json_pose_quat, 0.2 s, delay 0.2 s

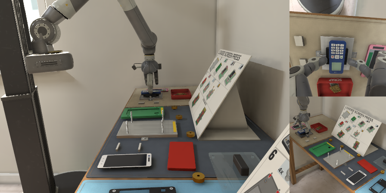R 575 -38 44, 1 4 -100, 41 91 4, 57, tips 0 -43 164, 30 120 161, 0 38 165, -30 125 157. Camera 146 -1203 326, 31 92 -25, 94 -33 -6
{"arm": {"position": [0.575, -0.038, 0.044], "rotation": [0.000, -0.209, -0.978, -0.020], "gripper": 0.057, "thumb": [0.000, -0.043, 0.164], "index": [0.030, 0.120, 0.161], "middle": [0.000, 0.038, 0.165], "ring": [-0.030, 0.125, 0.157]}}

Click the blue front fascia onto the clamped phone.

{"arm": {"position": [0.583, -0.042, 0.098], "rotation": [-0.001, -0.209, -0.978, -0.014], "gripper": 0.068, "thumb": [0.000, -0.047, 0.174], "index": [0.030, 0.125, 0.157], "middle": [0.000, 0.044, 0.176], "ring": [-0.030, 0.124, 0.157]}}
